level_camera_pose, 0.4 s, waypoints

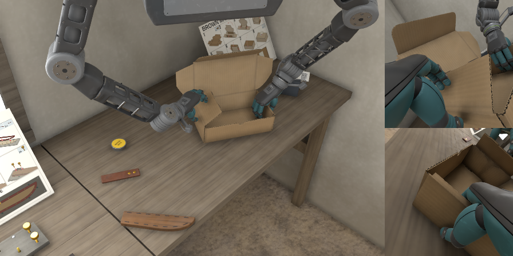R 298 951 1199, 0 100 -1, -90 0 -43, 4, tips 17 40 122, 20 60 124, 4 58 124, -12 56 120. L 37 868 1130, 34 79 51, -40 61 -68, 62, tips 15 -11 125, 20 -88 125, 4 -87 125, -13 -88 121. Base. Camera 966, 1 65 76, 100 -1 0
R575738550500600499410500457004t500500500i500500500m500500500r500500500 L509717532534579551460561432062t500500500i500500500m500500500r500500500 B500500500

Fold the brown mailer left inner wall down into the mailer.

R574739549500600500410500457000t500516493i500491497m500497499 L511718533541586530429550451056t501499500i500506499m500505500r500505500
